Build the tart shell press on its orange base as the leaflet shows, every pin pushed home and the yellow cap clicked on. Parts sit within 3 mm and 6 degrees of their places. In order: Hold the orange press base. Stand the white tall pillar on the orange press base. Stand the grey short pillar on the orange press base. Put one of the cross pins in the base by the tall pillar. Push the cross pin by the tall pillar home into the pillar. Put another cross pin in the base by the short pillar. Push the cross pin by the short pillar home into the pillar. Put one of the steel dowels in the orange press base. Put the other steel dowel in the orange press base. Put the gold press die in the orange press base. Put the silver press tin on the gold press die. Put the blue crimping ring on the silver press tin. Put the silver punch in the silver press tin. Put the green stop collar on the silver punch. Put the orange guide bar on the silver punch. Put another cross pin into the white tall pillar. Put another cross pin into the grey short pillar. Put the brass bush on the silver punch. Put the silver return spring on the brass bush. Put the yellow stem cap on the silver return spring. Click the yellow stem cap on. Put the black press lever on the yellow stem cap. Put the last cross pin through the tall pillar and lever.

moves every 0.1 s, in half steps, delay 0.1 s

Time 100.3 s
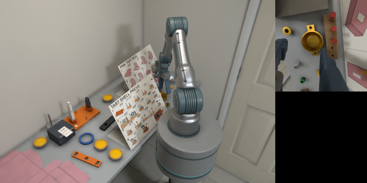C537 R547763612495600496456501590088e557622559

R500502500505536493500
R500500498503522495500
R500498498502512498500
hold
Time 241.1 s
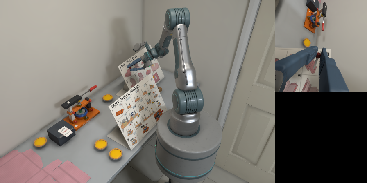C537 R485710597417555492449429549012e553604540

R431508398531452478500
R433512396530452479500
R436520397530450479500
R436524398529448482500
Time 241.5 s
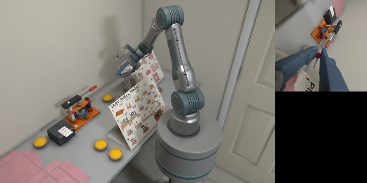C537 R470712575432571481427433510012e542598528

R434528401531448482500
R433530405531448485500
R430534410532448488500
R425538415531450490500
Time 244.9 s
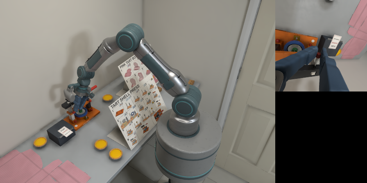C537 R412737520468593481446465423012e498613506

R486498511
R480498516
R478496517
R478498515
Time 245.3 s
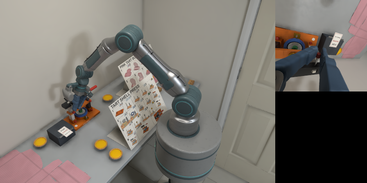C537 R409737522468593481446466423012e496615507

R483498514501500502512
R491498507
hold
hold
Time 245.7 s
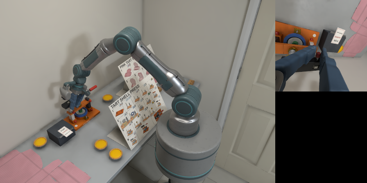C537 R405737525468593481446466423024e494618509

hold
R500496497
R501496494
R509496488
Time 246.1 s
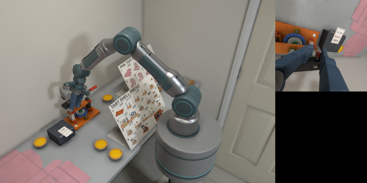C537 R405737525468593481446466423024e494618508

R518496484
R524496481
R524496486
R520494497
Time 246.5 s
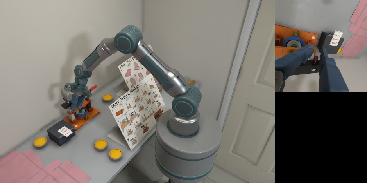C537 R409737522467593481446466423024e497615507

R515494509
R512494516
R511492514
R504494512
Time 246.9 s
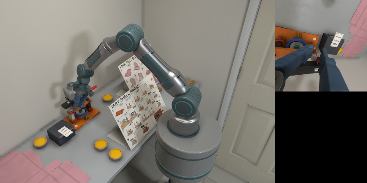C537 R411736524468593481446465423024e498614508

R495496509
R489498509
R488498507
R494498505
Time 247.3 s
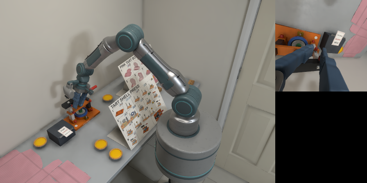C537 R409735526468593481446466423024e498615509

hold
hold
hold
hold
R511492494
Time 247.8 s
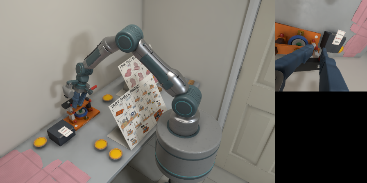C537 R409736527468593481446466423024e497616509

R519480492
R529458492
R537438492500500500540
R535422493500500500540
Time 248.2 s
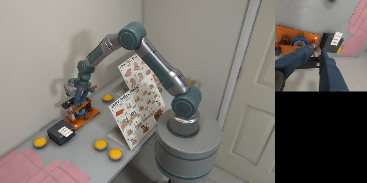C537 R413730526467593481446465423024e501612508

R529414495500500500540
R523414494499500498540
R519422495500498497540
R513442497500498500526
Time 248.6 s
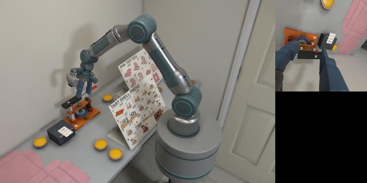C537 R419712524467593481446465423070e511602504

R508462497500500500500
R506480498
hold
hold
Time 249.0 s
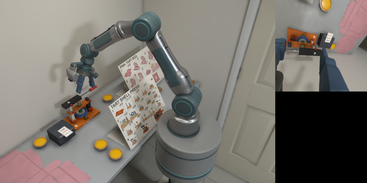C537 R420705524468593481446466423090e516598502

hold
hold
hold
hold
